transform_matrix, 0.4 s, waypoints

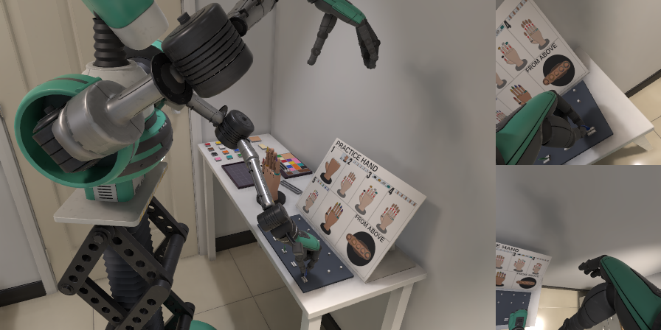R 491 13 630, 0 0 -100, 100 0 0, 96, tips 15 -12 123, 21 106 124, 4 106 125, -13 107 122, -28 104 102. L 467 9 50, 0 0 -100, -91 -42 0, 0, tips 15 -42 124, 16 -54 125, 7 -43 69, -10 -40 61, -21 -40 55. Base. Camera 336 -772 792, -4 88 -47, 100 5 1
right matrix: 0.000 1.000 -0.003 0.491 1.000 0.000 -0.001 0.013 -0.001 -0.003 -1.000 0.630; gripper: 0.096; thumb: 0.015 -0.012 0.123; index: 0.021 0.106 0.124; middle: 0.004 0.106 0.125; ring: -0.013 0.107 0.122; little: -0.028 0.104 0.102
left matrix: 0.419 -0.908 -0.003 0.467 -0.908 -0.419 0.000 0.009 -0.001 0.003 -1.000 0.050; gripper: 0.000; thumb: 0.015 -0.042 0.124; index: 0.016 -0.054 0.125; middle: 0.007 -0.043 0.069; ring: -0.010 -0.040 0.061; little: -0.021 -0.040 0.055
base: 0.000 0.000 0.000

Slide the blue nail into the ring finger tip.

right matrix: 0.001 1.000 -0.003 0.491 1.000 -0.001 -0.002 0.013 -0.002 -0.003 -1.000 0.630
left matrix: 0.419 -0.908 -0.004 0.467 -0.908 -0.419 0.000 0.010 -0.002 0.003 -1.000 0.056; thumb: 0.017 -0.050 0.121; index: 0.017 -0.046 0.123; middle: 0.007 -0.043 0.066; ring: -0.010 -0.040 0.058; little: -0.021 -0.040 0.052
